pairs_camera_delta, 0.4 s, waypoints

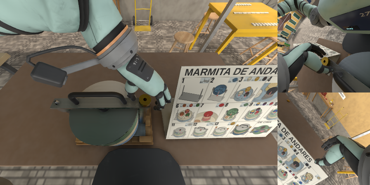R 412 -107 177, 0 51 86, -17 -85 50, 42, tips 13 12 105, 17 66 105, 3 67 105. L 15 22 222, 0 51 86, -94 -29 17, 46, tips 13 -10 105, 18 -68 105, 3 -69 105. Base. Head 0 43. Camera 436, 0 -51 -86

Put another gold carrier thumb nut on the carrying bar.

R: position x=+0 y=+0 z=+0 rotation rx=-0.1 ry=-0.6 rz=-0.4 grip=+1 thumb thumb_x=+0 thumb_y=-1 thumb_z=+0 index index_x=+0 index_y=+0 index_z=+0 | L: position x=-2 y=-8 z=-9 rotation rx=-0.2 ry=-0.1 rz=-0.3 grip=+1 thumb thumb_x=+0 thumb_y=+1 thumb_z=+0 index index_x=+0 index_y=+0 index_z=+0 middle middle_x=+0 middle_y=+0 middle_z=+0 | base forward=+1 left=+0 turn_left=+0.0
